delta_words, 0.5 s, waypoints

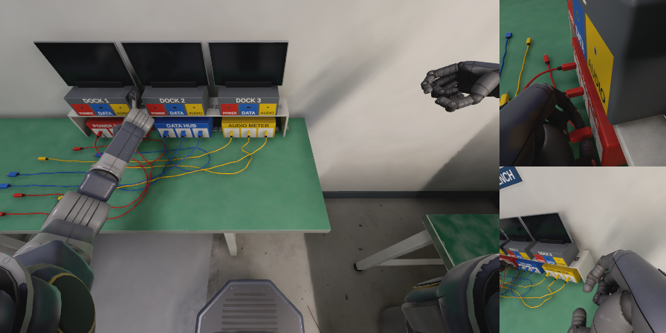R 384 269 373, -81 56 -16, -20 0 98, 11, tips 17 29 107, 18 66 108, 6 43 74, -10 40 66, -22 39 60. L -455 583 573, -4 85 53, 99 -1 10, 7, tips 18 -31 107, 18 -60 109, 7 -45 62, -10 -43 56, -22 -41 51. Base. Head 0 54. Camera 1411, 0 81 59, 100 0 0

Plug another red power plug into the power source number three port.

R near 1 tipaway 0 open 1t500500500i500499500m500500500r500500500l500500500 L left 1 down 4 near 23 tipnear 1 cw 5 tipleft 1 close 1t499499499i499499499m500501508r500502506l501502505 B500499500 E499499
